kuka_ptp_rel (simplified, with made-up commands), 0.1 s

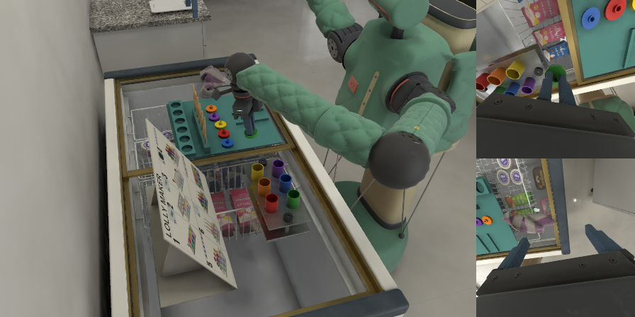R joints -11 117 24 104 119 -94 23, 631 -555 274, 0 0 -100, 0 -100 0, 110. L joints 116 41 -101 117 -63 93 -143, 617 113 148, -14 7 -99, -59 -80 3, 13. Torso joints 474. Base. Camera 967 1026 906, -24 -70 -67, -95 32 0

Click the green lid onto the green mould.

R: PTP_REL {A1 -0.03, A2 -0.07, A3 -0.05, A4 0.07, A5 -0.07, A6 0.07, A7 0.02}
L: PTP_REL {A1 0.61, A2 2.10, A3 -0.65, A4 0.30, A5 0.34, A6 1.24, A7 -1.08}
L: GRIP(0.2)
SET_torso({t1 1.2})
